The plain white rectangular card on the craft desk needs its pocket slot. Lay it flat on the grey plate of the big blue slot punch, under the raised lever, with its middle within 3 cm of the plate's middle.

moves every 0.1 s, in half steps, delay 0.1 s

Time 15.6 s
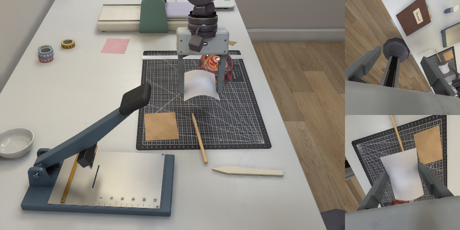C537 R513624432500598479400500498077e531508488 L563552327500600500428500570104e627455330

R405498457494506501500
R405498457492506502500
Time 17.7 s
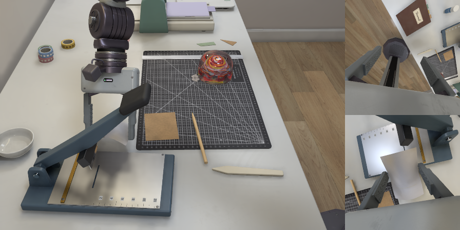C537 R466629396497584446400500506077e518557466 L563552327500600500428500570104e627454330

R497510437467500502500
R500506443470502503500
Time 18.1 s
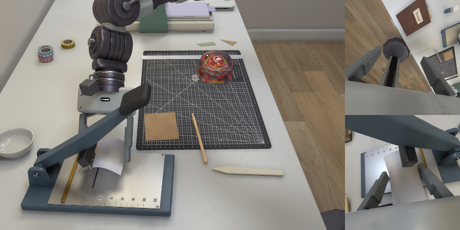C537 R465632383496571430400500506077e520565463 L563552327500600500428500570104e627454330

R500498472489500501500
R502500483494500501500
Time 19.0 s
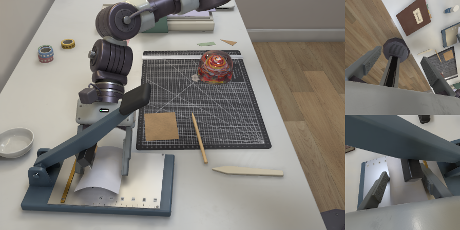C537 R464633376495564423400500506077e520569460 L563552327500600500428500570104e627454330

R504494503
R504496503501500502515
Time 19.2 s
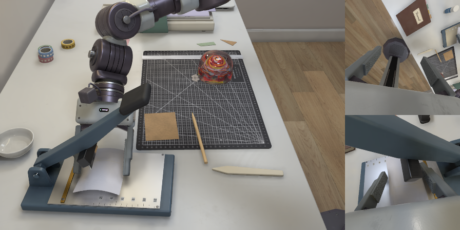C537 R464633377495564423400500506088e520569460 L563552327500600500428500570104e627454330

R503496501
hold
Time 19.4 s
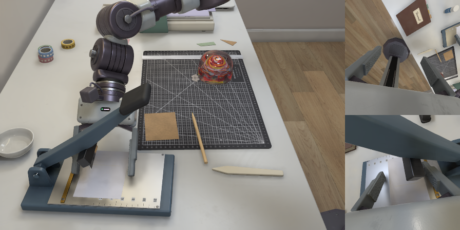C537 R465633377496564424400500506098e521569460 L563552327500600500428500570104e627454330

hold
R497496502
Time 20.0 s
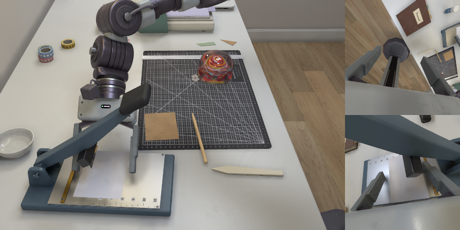C537 R465631381496565424400500506099e521566464 L563552327500600500428500570104e627454330

R507452578519500501500
R509442582525500500503
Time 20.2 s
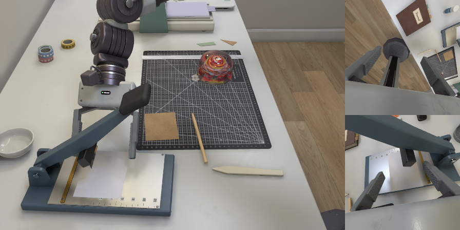C537 R465628387496568427400500506101e521564466 L563552327500600500428500570104e627454330

R508438576529500498500
R509442566527500499500
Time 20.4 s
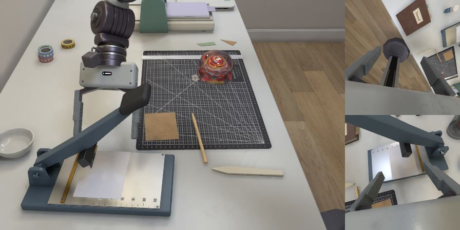C537 R466620397496576435400499506103e521554473 L563552327500600500428500570104e627454330

R506456547521500500500
R506472531513500499500
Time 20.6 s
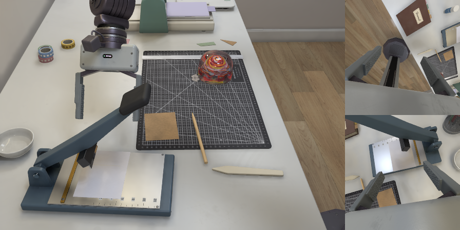C537 R466616401496580440400499506103e521551475 L563552327500600500428500570104e627454330

R506486515
hold
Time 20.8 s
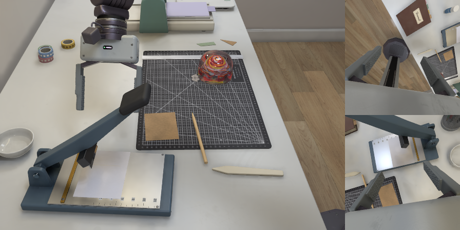C537 R466614404496582444400499506103e521547476 L563552327500600500428500570104e627454330

hold
hold
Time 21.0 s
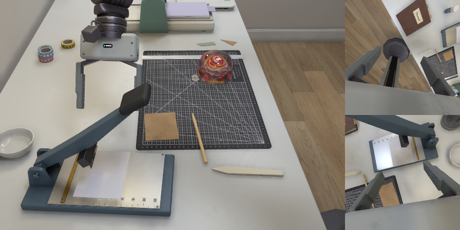C537 R466614404496582444400499506103e521547476 L563552327500600500428500570104e627454330

hold
hold
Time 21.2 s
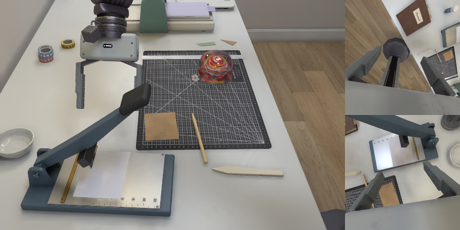C537 R466614404496582444400499506103e521547476 L563552327500600500428500570104e627454330

hold
hold
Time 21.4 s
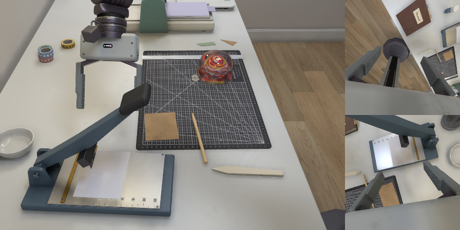C537 R466614404496582444400499506103e521547476 L563552327500600500428500570104e627454330

hold
hold
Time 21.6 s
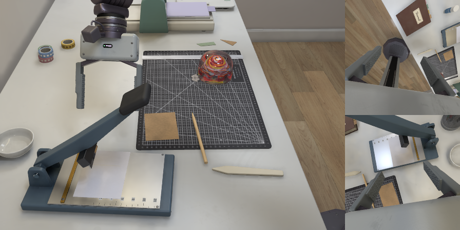C537 R466614404496582444400499506103e521547476 L563552327500600500428500570104e627454330

done
